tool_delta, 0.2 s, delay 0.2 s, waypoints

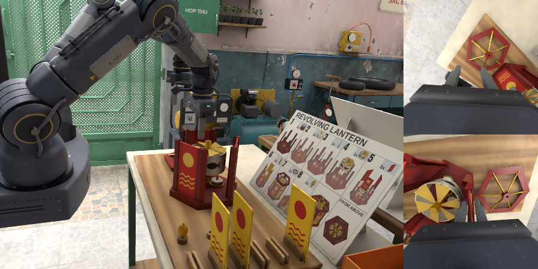R 14 314 966, 0 100 0, -33 0 94, 20. L -65 259 1159, 0 100 0, 79 0 -61, 48. Base. Camera 1251, 2 31 95, 100 -7 0

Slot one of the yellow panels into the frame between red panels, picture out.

R501491443500500500508 L500500500 B500500500
